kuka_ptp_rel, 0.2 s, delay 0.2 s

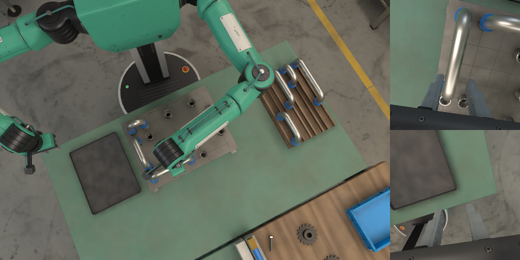R joints 83 85 -80 122 -89 93 -143, 432 -443 1037, -1 0 -100, 0 -100 0, 35. L joints 88 13 -83 81 87 -96 -11, 622 -21 1056, 0 -1 -100, -98 -18 0, 35. Torso joints 673. Base. Camera 770 20 2081, -23 6 -97, 30 95 -1

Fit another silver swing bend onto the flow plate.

R: PTP_REL {A1 -0.01, A2 0.10, A3 0.00, A4 -0.03, A5 0.02, A6 -0.05, A7 -0.13}
L: PTP_REL {A1 -0.21, A2 6.86, A3 0.10, A4 7.31, A5 0.52, A6 0.15, A7 6.48}
L: GRIP(42.4)
